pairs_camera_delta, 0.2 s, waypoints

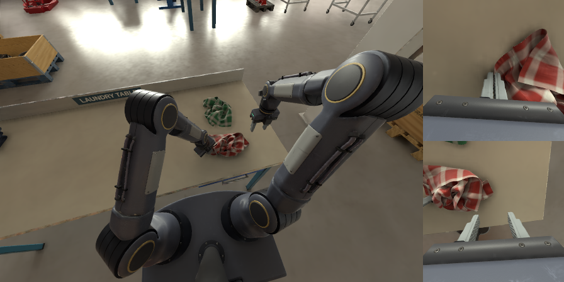R 234 -65 704, 0 54 84, 98 -17 11, 55. L -18 64 832, 18 38 91, 71 -69 14, 2. Base. Head -12 57. Camera 1570, 0 -54 -84

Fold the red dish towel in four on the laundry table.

R: position x=+1 y=-2 z=-2 rotation rx=-0.2 ry=-2.0 rz=-3.0 | L: position x=-2 y=-22 z=-36 rotation rx=-2.4 ry=-0.8 rz=+4.8 grip=-2 | base forward=+0 left=+0 turn_left=+0.0 | head pan=-0.3 tilt=-0.1
